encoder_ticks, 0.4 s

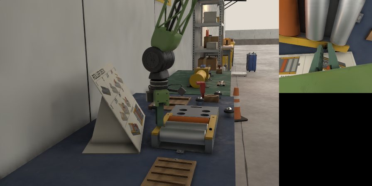R joints -13 43 113 0 25 -40, 777 170 56, 0 0 -100, -80 60 0, 15. Torso joints 694. Base. Camera 130 893 384, 70 -68 -21, -70 -71 -3
1896,2537,3328,2047,2327,1597,15,694,0,0,2048

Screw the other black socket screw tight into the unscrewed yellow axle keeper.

1896,2536,3329,2047,2326,1168,15,694,0,0,2048
